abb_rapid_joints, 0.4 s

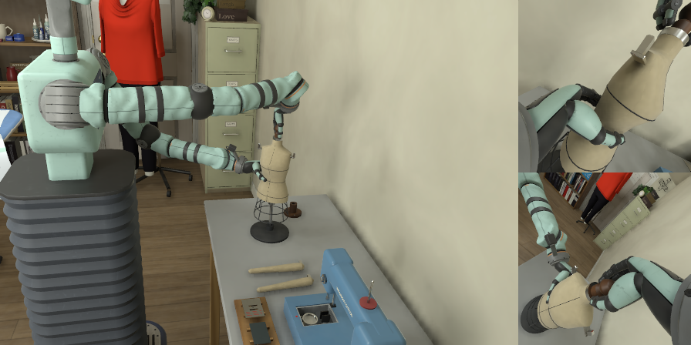R joints 88 16 -54 23 132 -93 -37, 611 -25 378, 1 0 -100, 10 100 0, 25, tips 13 20 105, 18 58 105, 3 59 105. L joints 31 5 -26 63 38 -6 67, 605 -20 219, 36 -92 -17, -93 -37 -1, 56, tips 13 -5 104, 17 -74 105, 3 -74 105. Torso joints 404. Base. Camera 236 -1281 860, 22 87 -43, 97 -22 6
T_ROB_R: MoveAbsJ [88.2,16.3,-53.7,23.3,131.8,-92.7,-36.9], vmax, fine, tool0;
T_ROB_R: g_MoveTo 25.3;
T_ROB_R: Set_thumb [12.7,20.4,104.8];
T_ROB_R: Set_index [17.6,58.1,105.1];
T_ROB_R: Set_middle [3.4,58.6,105.3];
T_ROB_L: MoveAbsJ [31.1,5.2,-26.0,63.4,38.4,-6.0,66.6], vmax, fine, tool0;
T_ROB_L: g_MoveTo 56.5;
T_ROB_L: Set_thumb [12.9,-4.7,104.5];
T_ROB_L: Set_index [16.9,-73.7,105.2];
T_ROB_L: Set_middle [3.5,-73.8,105.0];
Set_torso [404.0];
Set_base [0.0,0.0,0.0];

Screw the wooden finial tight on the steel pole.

T_ROB_R: MoveAbsJ [88.5,15.9,-53.6,22.3,132.2,-93.5,-36.7], vmax, fine, tool0;
T_ROB_R: g_MoveTo 13.4;
T_ROB_R: Set_thumb [12.6,26.4,104.8];
T_ROB_R: Set_index [17.6,52.3,105.2];
T_ROB_R: Set_middle [3.5,51.6,105.4];
T_ROB_L: MoveAbsJ [30.9,5.1,-25.8,63.7,38.4,-6.5,66.7], vmax, fine, tool0;
T_ROB_L: g_MoveTo 41.7;
T_ROB_L: Set_thumb [16.7,-22.7,103.4];
T_ROB_L: Set_index [16.7,-61.5,104.5];
T_ROB_L: Set_middle [4.2,-66.4,104.1];
